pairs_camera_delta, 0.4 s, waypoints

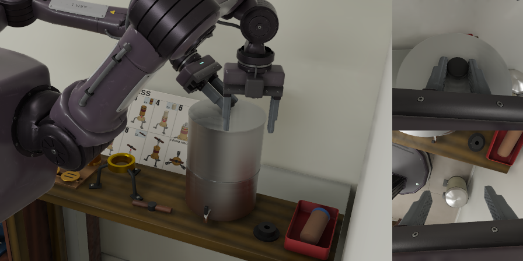R 104 -12 997, -4 89 46, 100 5 -1, 77. L 74 -65 1162, 69 71 -11, -51 38 -77, 29. Base. Camera 751, 4 -89 -46

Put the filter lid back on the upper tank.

R: position x=+0 y=+0 z=+1 rotation rx=+0.1 ry=+0.3 rz=+0.0 | L: position x=+0 y=+0 z=+0 rotation rx=+0.2 ry=-0.1 rz=+0.2 grip=+40 | base forward=+0 left=+0 turn_left=+0.0
